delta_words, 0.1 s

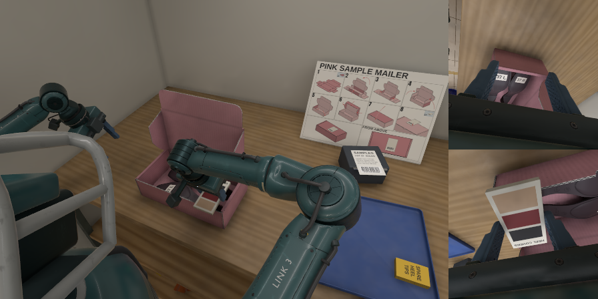R -72 572 497, 18 93 31, -88 1 47, 59. L -392 510 653, 30 93 19, 25 -27 93, 70. Base. Camera 695, -4 64 76, 100 6 0

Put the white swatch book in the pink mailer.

R left 44 down 3 away 35 tipnear 1 tipleft 1 close 6 L right 0 tipaway 0 B500500500
